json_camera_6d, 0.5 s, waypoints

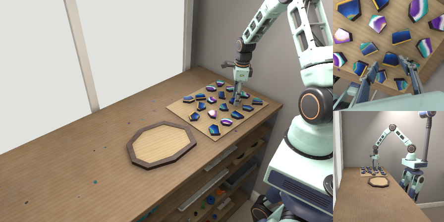R 353 -68 1251, 2 80 60, 15 -60 79, 70. Base. Camera 754, -1 -80 -61
{"arm": {"position": [0.353, -0.068, 1.251], "rotation": [-0.988, -0.076, 0.135, 0.154, -0.598, 0.787], "gripper": 0.070}, "base": [0.000, 0.000, 0.000]}

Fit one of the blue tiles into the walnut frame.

{"arm": {"position": [0.353, -0.052, 1.262], "rotation": [-0.988, -0.076, 0.135, 0.154, -0.598, 0.786], "gripper": 0.070}, "base": [0.000, 0.000, 0.000]}
